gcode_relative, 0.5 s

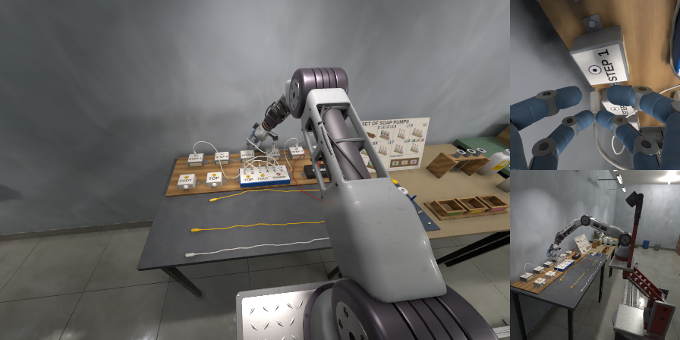R 1008 124 129, 26 49 -83, -94 31 -11, 22, tips 18 -19 131, 18 19 130, -18 8 146, -18 -9 146. Base. Head -6 45. Camera 231 182 692, 71 -7 -70, -10 -100 0

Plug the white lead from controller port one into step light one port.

G91 G1 X7.5 Y4.6 Z-21.8 A4.0 B4.3 C-3.8 S22.4
